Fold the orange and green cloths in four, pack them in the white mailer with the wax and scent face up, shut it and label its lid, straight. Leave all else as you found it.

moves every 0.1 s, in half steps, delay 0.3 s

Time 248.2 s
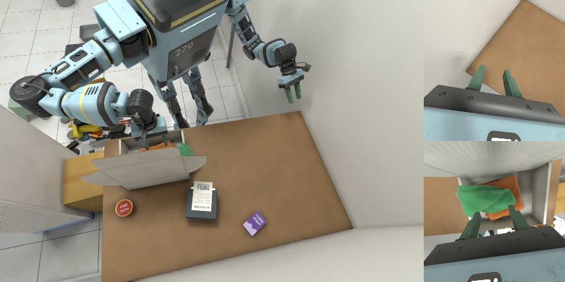C565 R455678330505598483404500472060e376627345 L607690396539570440416500446040e566697489

R452586476490490498500
R438602472489488496496
R446594475489488496500
R463582483492492498496
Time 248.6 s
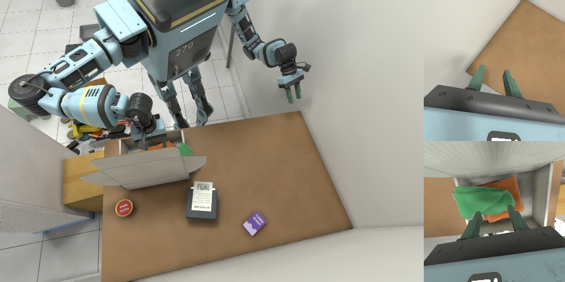C565 R449690327507598479405500468053e371626349 L607690396539570440416500446040e566697489

R484570489
R495564493500500500496
R499556496500500500500
R498532498498500500496
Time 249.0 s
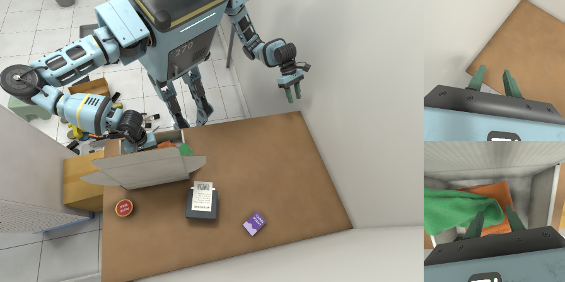C565 R443705323509597476407500464049e367625353 L607690396539570440416500446040e566697489

R500510500
R500500502500500500496
hold
R500500498500500500496
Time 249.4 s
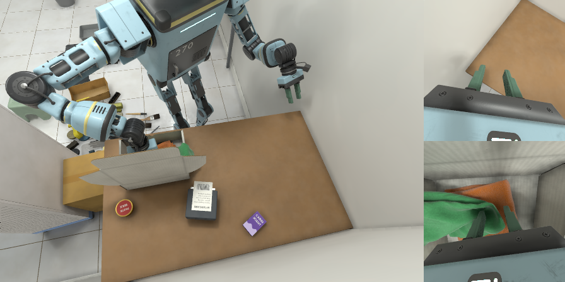C565 R442713323509596475407500464037e369627351 L607689396539570440416500446040e566697489

hold
R500500500500500500496
hold
R500500502500500500496
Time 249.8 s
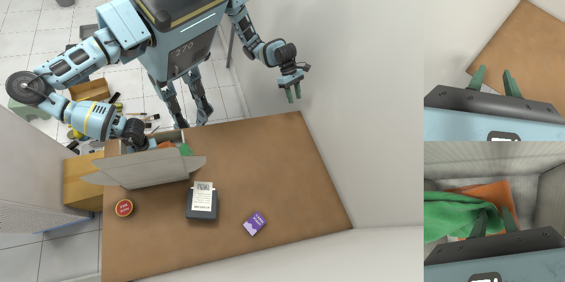C565 R442713322509596475407500464029e369627351 L607690396539570440416500446040e566697489

hold
R500500500500500500496
hold
R500500500500500500496
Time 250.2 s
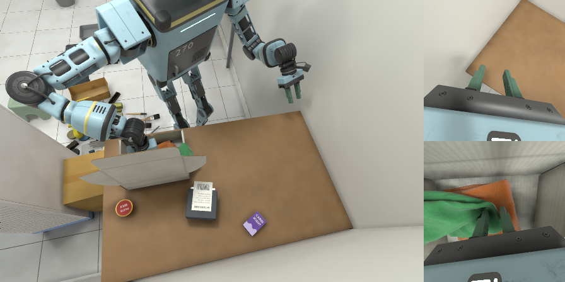C565 R442713323509596475407500464021e369627351 L607690396539570440416500446040e566697489

hold
R500500500500500500496
hold
R500500500500500500497
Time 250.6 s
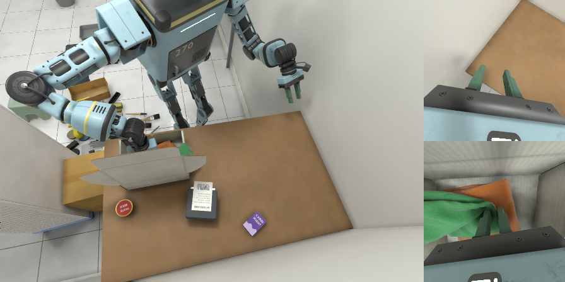C565 R442713323509596475407500464017e369627351 L607690396539570440416500446040e566697489

hold
R500500500500500500497
hold
R500500500500500500497
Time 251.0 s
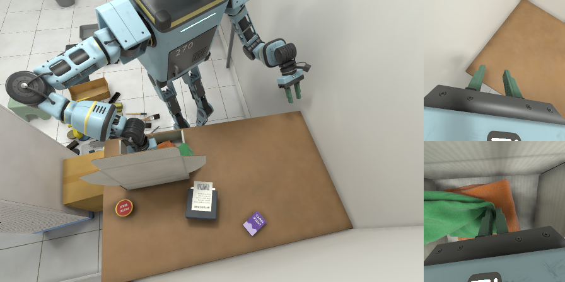C565 R442713323509596475407500464009e369627351 L607690396539570440416500446040e566697489

hold
hold
R500500500500500500506
hold
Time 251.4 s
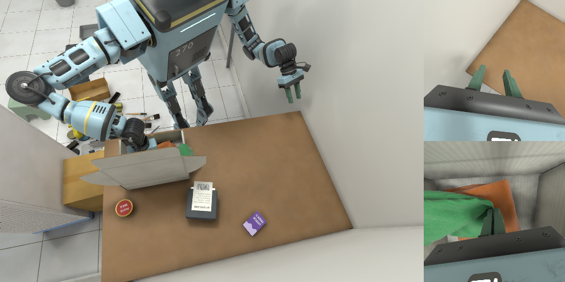C565 R442713323510596475407500464002e369627351 L607690396539570440416500446040e566697489

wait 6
R500498498
hold
hold
hold
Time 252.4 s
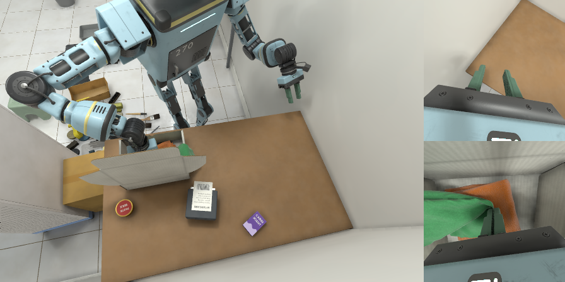C565 R443713322510596475407500464002e369627351 L607690396539570440416500446040e566697489

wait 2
R506464501500502500500
R514426503500504500500
R521404506500506500500
R527402509
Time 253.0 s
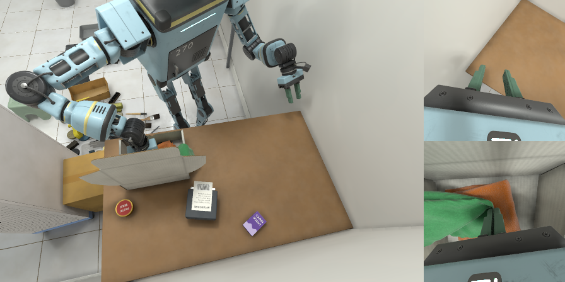C565 R443707322509596475407500464002e369627351 L607690396539570440416500446040e566697489

R537400509498504500500
R549400512494504497500
R556396515494504497500
R560392516493502497500e552506453
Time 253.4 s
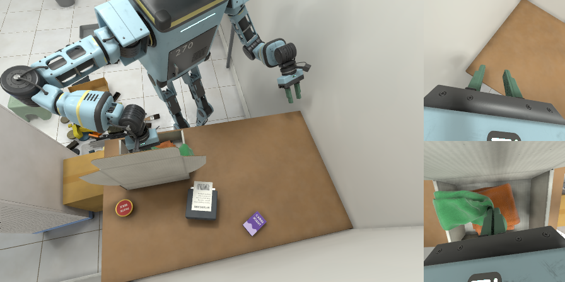C565 R448689324509596474406500467002e369625351 L607690396539570440416500446040e566697489

R566400517491500496500e567498448
R576408519489498496500
R590428522487496495500
R602442522485492495500
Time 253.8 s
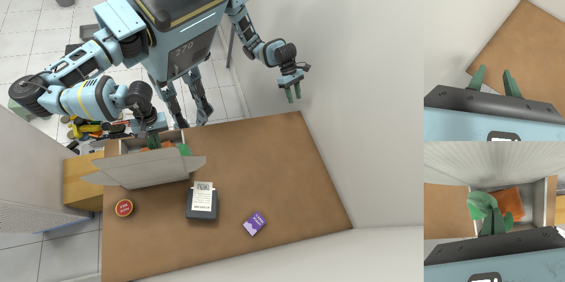C565 R463664328511594467405500468002e379626342 L607689396539570440416500446040e566696489

R612454524481490492500
R619462527480488490500e625478463
R623470526480486490500e621456477
R624472520479484492500e613450487
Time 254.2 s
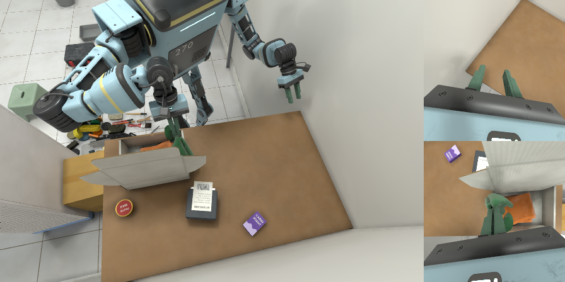C565 R485652333518588457407501463002e404625329 L607690396539570440416500445040e566696489

R624480514481484492500e607468496
R625482508485484491500e603482504
R628492502487484491500e596494509
R629498499489482492500e589502513
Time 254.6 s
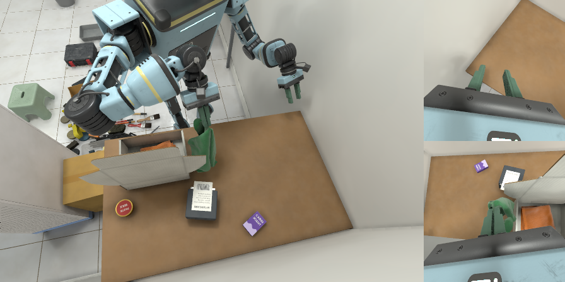C565 R512646337528580447412500453002e429617326 L607689396539570440416500445040e566696489

R629496497489482492500e584502518
R629500495491482492500e583504522
R629498495489482492500e583512526
R629498495489482492500e582518530
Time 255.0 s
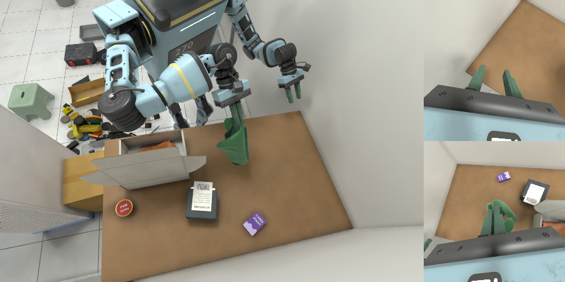C565 R536645337537575445417500444002e450616329 L607690396539570440416500445040e566696489

R629498495491482492500e579514536
R617500494491484492500e570508538
R574500496493490495500
hold
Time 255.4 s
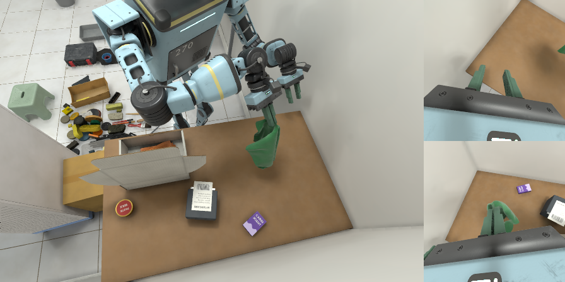C565 R564644337547569446425500434002e468618336 L607690396539570440416500445040e566697489

R501502496
hold
hold
hold
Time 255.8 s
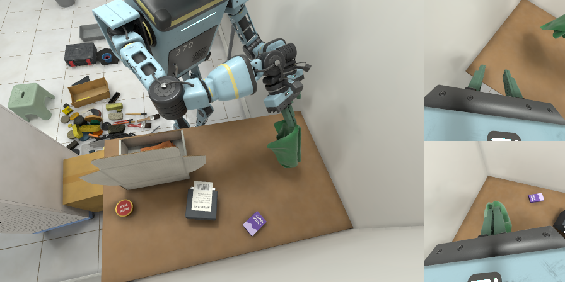C565 R574644336552566446428500431002e474618340 L607690396539570440416500446040e566696489

hold
hold
hold
hold
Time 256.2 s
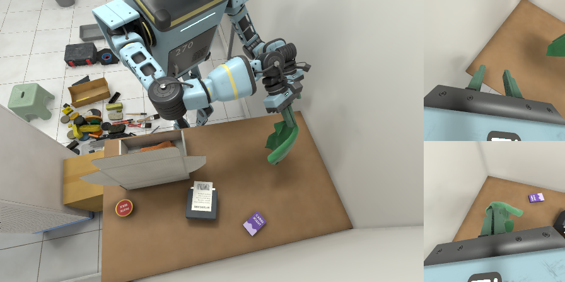C565 R574644336551567446428500431002e474618340 L607690396539570440416500446040e566696489

hold
hold
hold
hold
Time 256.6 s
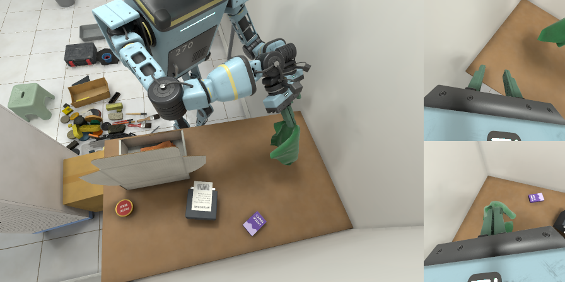C565 R574644336551567446428500431002e474618340 L607690396539570440416500446040e566696489

hold
hold
hold
hold
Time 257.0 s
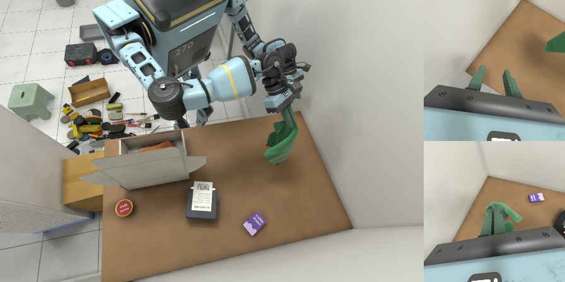C565 R574644336551567446428500431002e474618340 L607690396539570440416500446040e566696489

hold
hold
hold
hold
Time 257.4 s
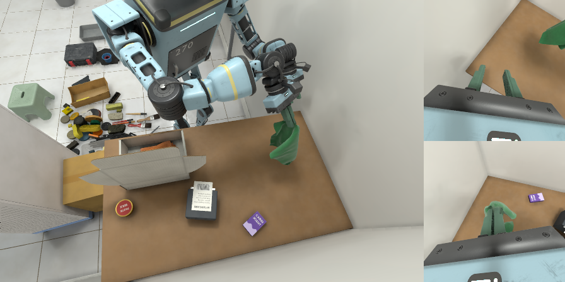C565 R574644336551567446428500431002e474618340 L607690396539570440416500446040e566696489

hold
hold
hold
hold
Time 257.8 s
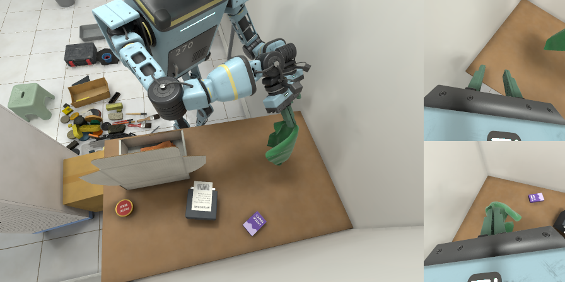C565 R574644336551567446428500431002e474618340 L607690396539570440416500446040e566696489

hold
hold
hold
hold
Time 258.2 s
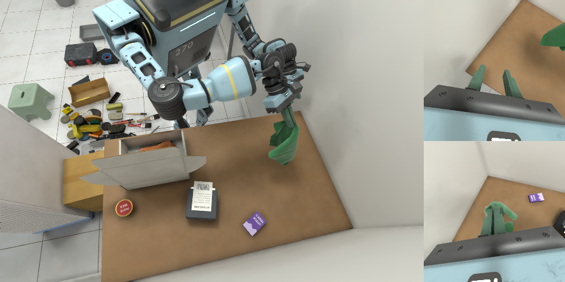C565 R574644336551567446428500431002e474618340 L607690396539570440416500446040e566696489

hold
hold
hold
hold
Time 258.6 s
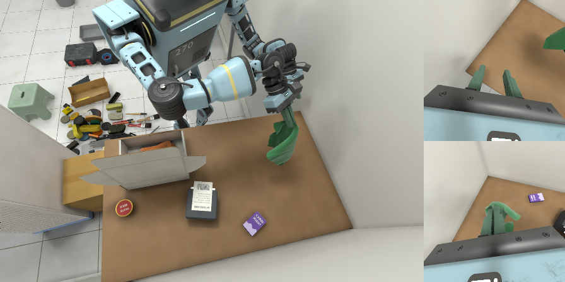C565 R574644336551567446428500431002e474618340 L607690396539570440416500446040e566696489

hold
hold
hold
hold
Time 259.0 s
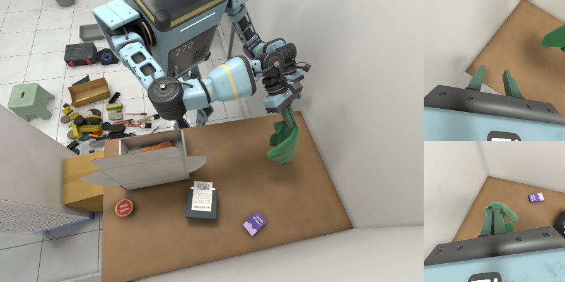C565 R574644336551567446428500431002e474618340 L607690396539570440416500446040e566696489

hold
hold
hold
hold
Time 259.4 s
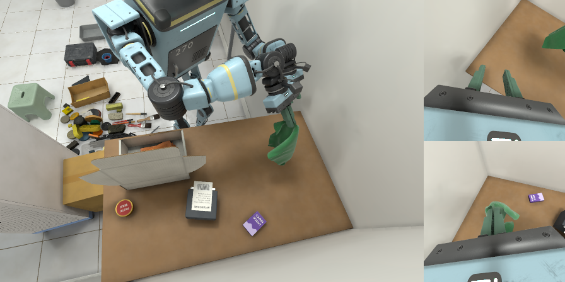C565 R574644336551567446428500431002e474618340 L607690396539570440416500446040e566696489

hold
hold
hold
hold
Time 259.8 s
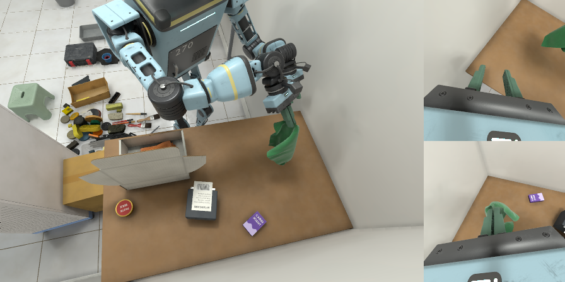C565 R574644336551567446428500431002e474618340 L607690396539570440416500446040e566696489

hold
hold
hold
hold
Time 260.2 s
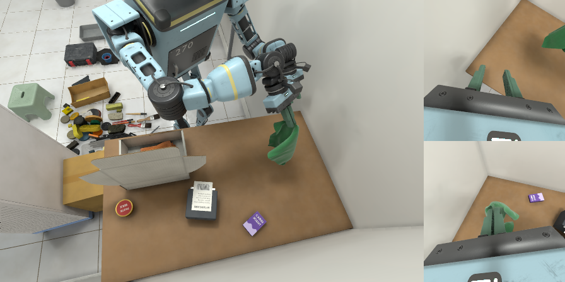C565 R574644336551567446428500431002e474618340 L607690396539570440416500446040e566696489

hold
hold
hold
hold
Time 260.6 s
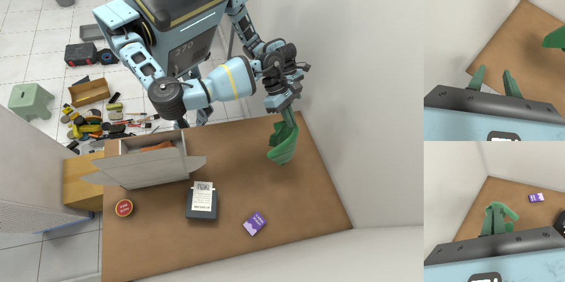C565 R574644336551567446428500431002e474618340 L607690396539570440416500446040e566696489

hold
hold
hold
hold
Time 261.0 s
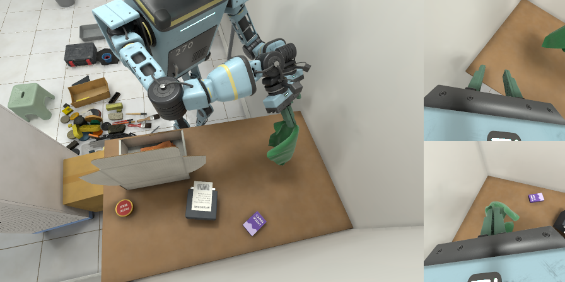C565 R574644336551567446428500431002e474618340 L607690396539570440416500446040e566696489

hold
hold
hold
hold
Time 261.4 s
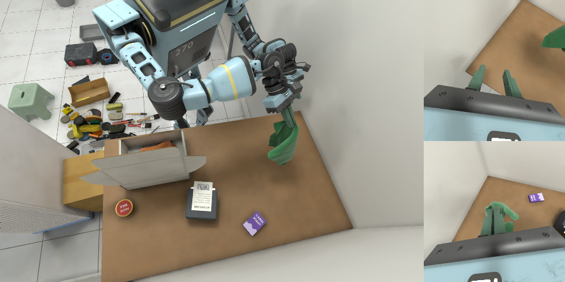C565 R574644336551567446428500431002e474618340 L607690396539570440416500446040e566696489

R496500501
R473508513500498500500
R448514525
R435518528500498500500
R433518530500498500500e456506475
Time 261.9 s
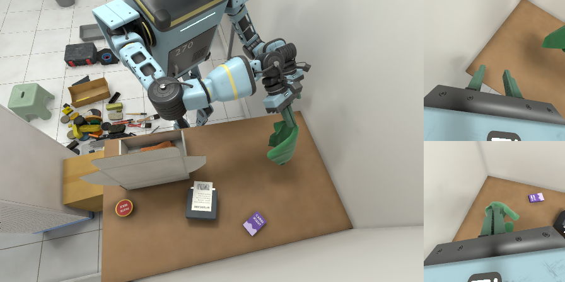C565 R572645337552567446428500431002e472619338 L607690396539570440416500446040e566696489

R433520532e456504477
R437518531502498502500
R437518529502498502500
R442524523502498500500
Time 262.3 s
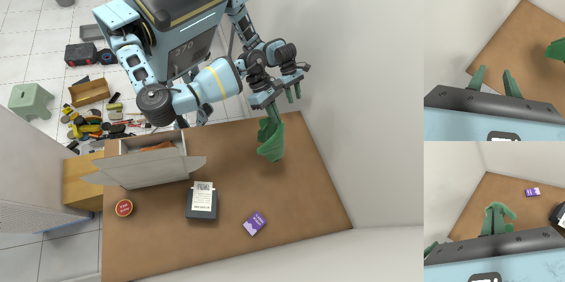C565 R559648343553566447429500429002e463621333 L607690396539570440416500446040e566697489

R471536504502498502500
R501548482
R523558466503500505500e498524500
R533564457505500505500e504526503
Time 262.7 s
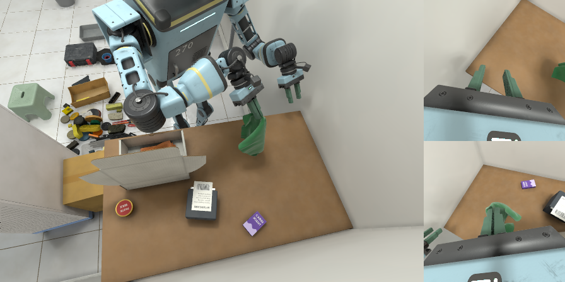C565 R546653349553567448430500428002e456624330 L607689396539570440416500446040e566697489

R537566454e509530504
R537568454504498503500e511532506
R537568454504498503500e515532507
R539564455502500502500e518530510
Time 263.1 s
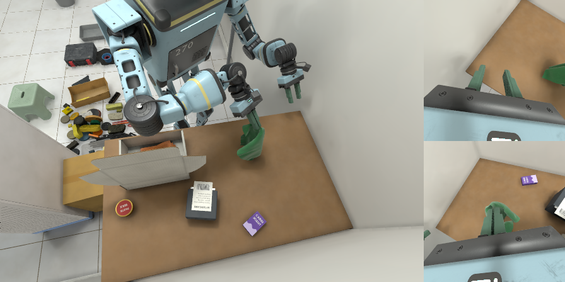C565 R553667340551570450430500429002e457630331 L607690396539570440416500446040e566696489

R539572455502500502500e522534512
R539564455e524530515
R537568454e525532517
R537572456e528534522
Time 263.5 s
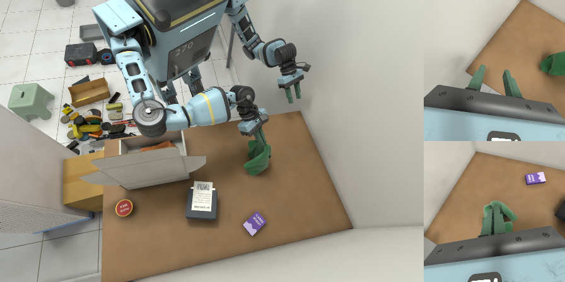C565 R561682330549573452430500428002e461637333 L607690396539570440416500446040e566697489

R537570458
R534570460
R532574461
R529566465498498498528
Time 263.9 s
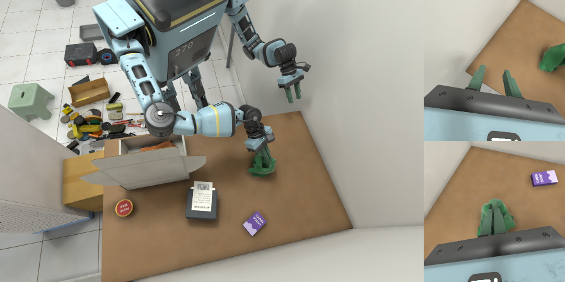C565 R568695321549573452430500428002e467644337 L607689396539570440416500445040e566696489

R518540479
R505514493
hold
R500500502
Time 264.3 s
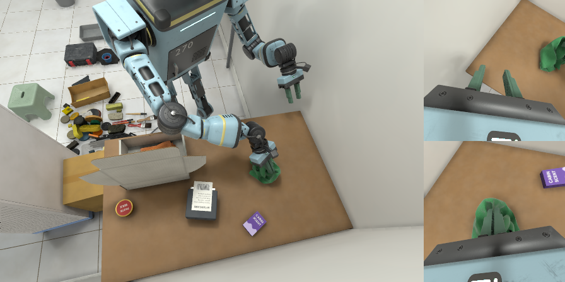C565 R575710313550572452431500428018e473651343 L607690396539570440416500446040e566696489

hold
R500494502
R490460510502502502500e489472482
R476424520505502505497
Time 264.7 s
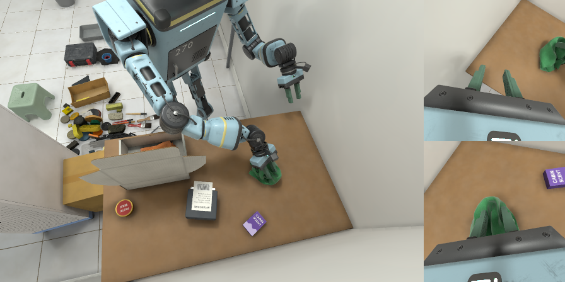C565 R575710313550572452431500428030e473651343 L607690396539570440416500446040e566696489

R456422536510500510500
R438438555513500515500
R426456567515500515500e453464468
R418464574517500518500e452468472
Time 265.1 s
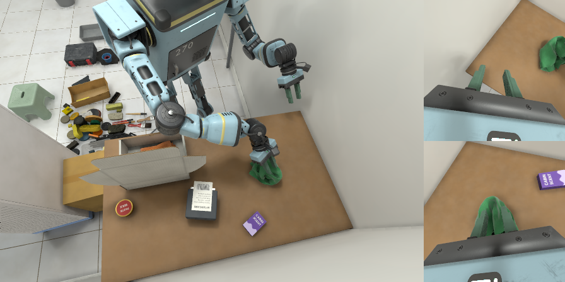C565 R570698317547575454431500428027e468644338 L607689396539570440416500446040e566696489

R414468575517502518500e458474477
R419472572515502517500e463478483
R450484545510500510500
R482494519505500505500
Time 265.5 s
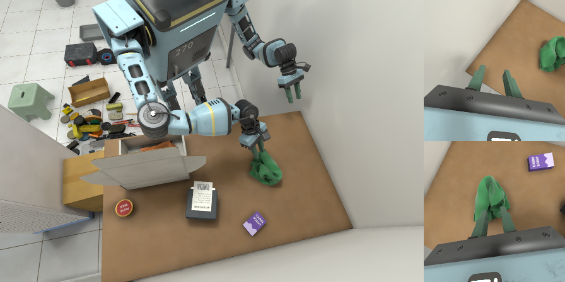C565 R551688334537586464430500428027e458637332 L607690396539570440416500446040e566697489

R498502502
hold
R503506496502498500515
R518544483502492502500
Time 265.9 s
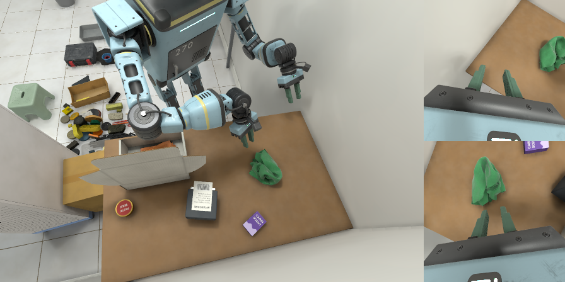C565 R546687338534588467430500428027e456636331 L607690396539570440416500446040e566696489

R533588468503484505500
R540612461505478507500
R540602461503480505500e530540522
R525562476502488502500
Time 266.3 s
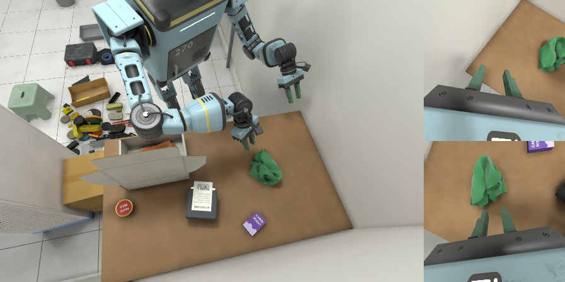C565 R550697335534589470435500424030e457640332 L607690396539570440416500446040e566696489

R508520491
hold
hold
hold
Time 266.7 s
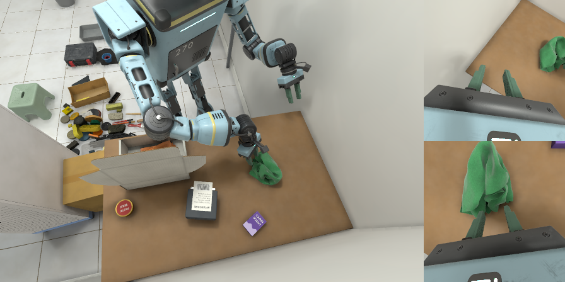C565 R556711330534591475442499418042e462646335 L607689396539570440416500446040e566696489

hold
R495518495499468496496
R492534490496442491500
R490528490497458493496
R496510497499484496500
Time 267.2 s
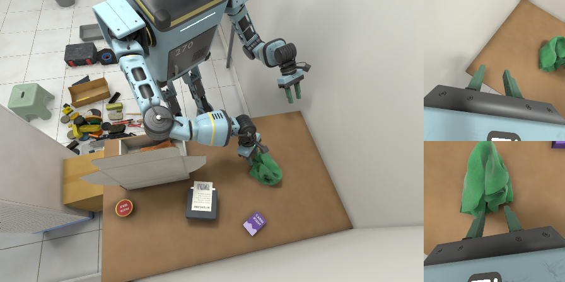C565 R556711330536590476445500417042e460647335 L607690396539570440416500446040e566696489

R502500500500496498496
R502502502500500500500
R500500500500502500497
hold
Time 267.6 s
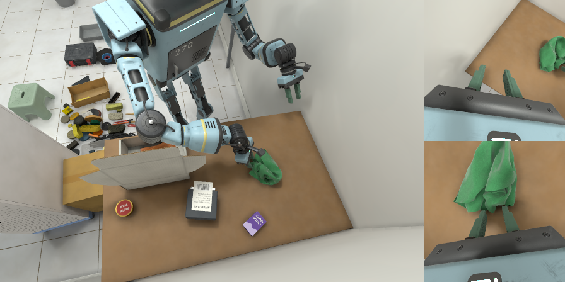C565 R554715328545588484468500405031e455649333 L607689396539570440416500446040e566696489

R500500500500500500500
R500500500
hold
R500504500
